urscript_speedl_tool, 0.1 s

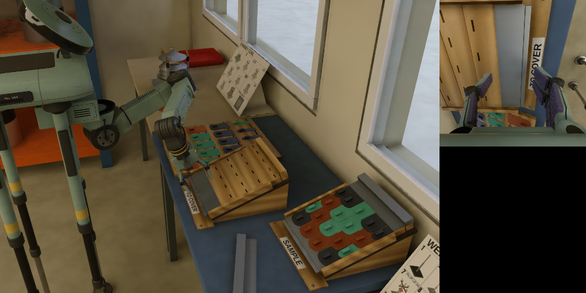R -80 866 1243, 37 92 11, -89 38 -26, 79. Base. Camera 942, 0 50 86, 100 0 0

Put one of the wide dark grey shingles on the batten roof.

speedl(in_tool([-0.011, -0.012, -0.028, 0.00, 0.00, 0.00]), a=5)
rq_move(88)
set_base([0.000, 0.000, 0.00])
